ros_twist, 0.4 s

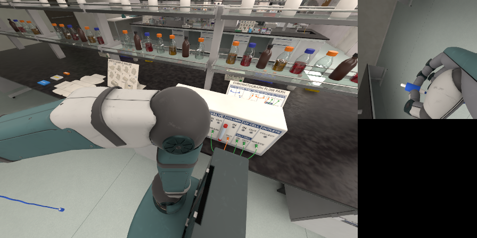R 544 256 1332, 54 84 6, 71 -42 -57, 2, tips 18 34 106, 20 56 108, 7 45 63. Base. Head -66 46. Camera -27 99 1559, 29 -64 -72, -91 -41 0

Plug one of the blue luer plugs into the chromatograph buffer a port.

twist: {linear: {x: 0.000, y: -0.005, z: 0.000}, angular: {x: 0.00, y: 0.00, z: 0.00}}
gripper: {position: 0.000}
thumb: {thumb_x: 0.000, thumb_y: 0.000, thumb_z: 0.000}
index: {index_x: 0.000, index_y: 0.000, index_z: 0.000}
middle: {middle_x: 0.000, middle_y: 0.000, middle_z: 0.000}
cmd_vel: {linear: {x: 0.000, y: 0.000}, angular: {z: 0.000}}
head: {pan: 0.00, tilt: 0.00}
